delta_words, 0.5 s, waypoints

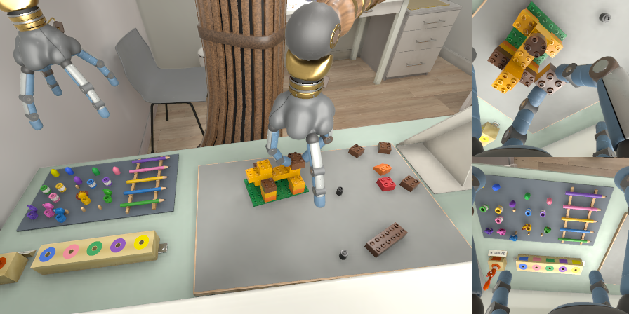R -438 326 566, 0 100 0, 83 0 -56, 195, tips 0 -110 179, 109 0 179, 0 109 179, -109 0 179. L 105 435 417, 0 100 1, 98 0 19, 25, tips 0 23 177, 129 0 171, 0 -21 178, -127 0 172. Base. Camera 595, -6 71 70, 100 9 0

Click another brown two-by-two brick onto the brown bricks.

R right 0 tipaway 0 L left 63 down 25 near 12 ccw 4 close 15t500476485i499500501m500535475r511500505 B500500500
